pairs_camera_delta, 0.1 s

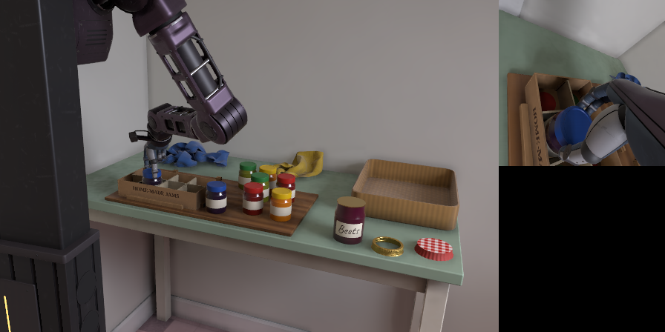R -277 16 1324, -3 95 31, -40 -30 87, 48, tips 13 7 105, 20 68 105, 5 68 106, -9 35 47, -18 35 43. Base. Camera 1315, 3 -95 -30

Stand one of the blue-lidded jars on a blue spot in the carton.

position x=+1 y=-4 z=-2 rotation rx=-0.1 ry=+0.0 rz=+0.0 grip=+13 thumb thumb_x=+0 thumb_y=-9 thumb_z=+0 index index_x=+0 index_y=+10 index_z=+0 middle middle_x=+0 middle_y=+11 middle_z=+0 ring ring_x=+0 ring_y=+0 ring_z=+1 little little_x=+0 little_y=+0 little_z=+1 | base forward=+0 left=+0 turn_left=+0.0
